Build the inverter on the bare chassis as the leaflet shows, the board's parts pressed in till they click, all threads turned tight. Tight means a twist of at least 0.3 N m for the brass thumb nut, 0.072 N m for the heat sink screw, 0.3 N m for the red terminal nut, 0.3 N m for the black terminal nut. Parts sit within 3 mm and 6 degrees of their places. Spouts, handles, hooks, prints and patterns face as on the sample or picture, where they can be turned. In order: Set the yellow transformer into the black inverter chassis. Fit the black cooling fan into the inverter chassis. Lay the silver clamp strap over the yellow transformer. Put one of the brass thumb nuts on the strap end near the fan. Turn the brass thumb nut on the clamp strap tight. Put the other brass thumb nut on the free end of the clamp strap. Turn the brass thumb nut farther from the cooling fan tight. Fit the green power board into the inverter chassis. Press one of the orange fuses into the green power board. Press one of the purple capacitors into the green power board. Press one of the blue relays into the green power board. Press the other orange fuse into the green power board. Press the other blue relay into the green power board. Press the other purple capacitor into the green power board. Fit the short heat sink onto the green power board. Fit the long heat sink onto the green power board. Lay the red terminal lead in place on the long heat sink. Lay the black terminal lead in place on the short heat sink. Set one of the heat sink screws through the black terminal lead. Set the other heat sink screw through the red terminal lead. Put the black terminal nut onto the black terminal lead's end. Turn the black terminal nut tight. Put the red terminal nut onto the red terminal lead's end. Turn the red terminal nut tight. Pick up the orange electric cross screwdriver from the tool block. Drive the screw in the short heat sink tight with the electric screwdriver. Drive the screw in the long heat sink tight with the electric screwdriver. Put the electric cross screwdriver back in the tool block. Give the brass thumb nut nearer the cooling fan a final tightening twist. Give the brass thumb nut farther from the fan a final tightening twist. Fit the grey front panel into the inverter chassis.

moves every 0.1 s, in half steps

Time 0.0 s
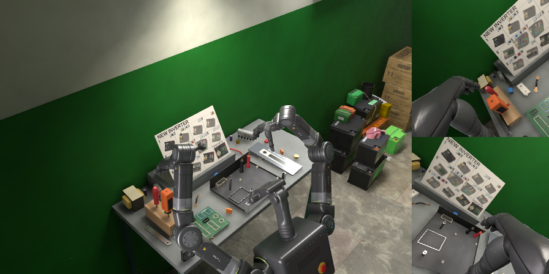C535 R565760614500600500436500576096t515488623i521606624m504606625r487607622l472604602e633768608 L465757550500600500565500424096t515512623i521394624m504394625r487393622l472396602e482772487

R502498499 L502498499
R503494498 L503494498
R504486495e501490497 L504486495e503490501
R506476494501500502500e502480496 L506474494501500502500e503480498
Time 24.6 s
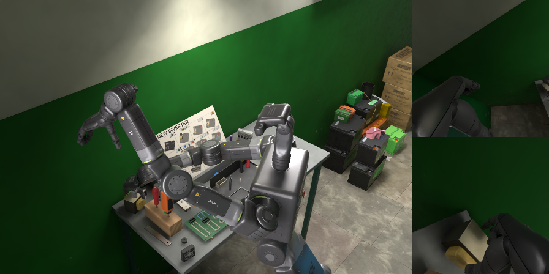C535 R412819590509597524406500535054t516501624i515596625m506544572r490540562l478539556e506760597 L415680506500600500594500466096t515512623i521394624m504394625r487393622l472396602e477693473

Ri500496500m500500502r500500502l501500502
Rr499501502l501499503
hold
Rl500500502
Rr500500501
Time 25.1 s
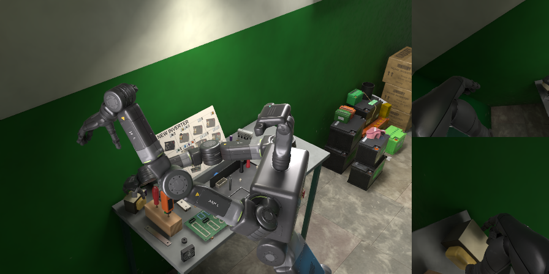C535 R412819590509597524406500535052t516501624i515592625m506544574r490540566l479539559e506760597 L415680506500600500594500466096t515512623i521394624m504394625r487393622l472396602e477693473

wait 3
Li499500500m500508500r500503501
Li497500500m500530494r500525500l501510505
Li495500500m501553474r501555484l504540505
Li495500500m502551453r502559458l507562483
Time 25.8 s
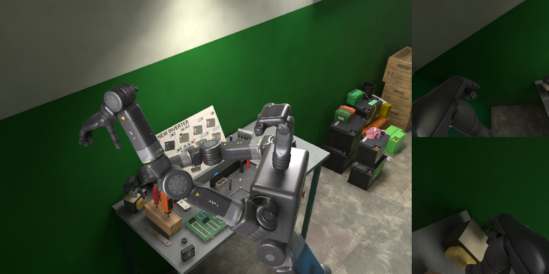C535 R412819590509597524406500535052t516501624i515592625m506544574r490540566l478539560e506760597 L415680506500600500594500466092t515512623i519394624m504415622r487410623l472402606e477693473

Lm502529457r502537446l506551456
Lr501512463l503524456
Lr501501485l500502474
Lm500501498r501500496l500500494
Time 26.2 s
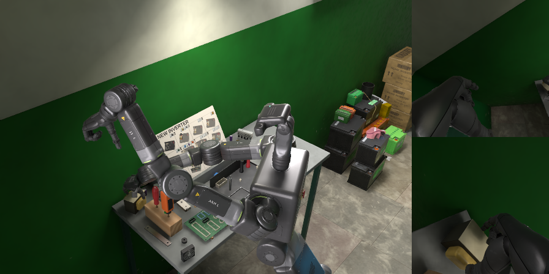C535 R412819590509597524406500535052t516501624i515592625m506544574r490540566l478539560e506760597 L415680506500600500594500466072t515512623i515395624m506456575r490460568l478462563e477693473

Ll501500498
Lr500500499l501500498
hold
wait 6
R504474500t500505501i501495501 L503522515503500498500t500495502i500511502
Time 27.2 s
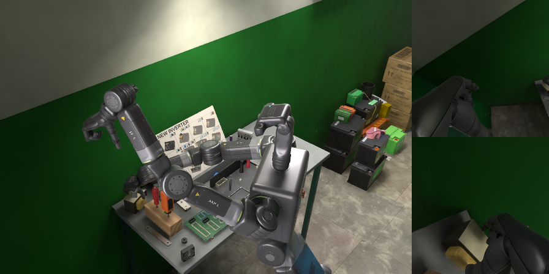C535 R412819590509597524406500535052t516501624i515592625m506544574r490540566l478539560e506760597 L415680506500600500594500466072t515512623i515395624m506457574r490460566l479461560e477693473

R507454503498500501500t500515501i501485501m500500498r500500498l501500498 L501550531508502497500t500489502i500517502
R507452515489502505500t499505500i500494500m500500499r500500499l501500500 L497572540509502496500t500489501
R510464527478506510500t500514499i501486499m500500498r500500498l500500498 L496580545511502495500t500488500i500504500
R514478534470508512500t500494499i500507499m500500501r500500501l500500501 L497586552513502494500t500498500i500503500
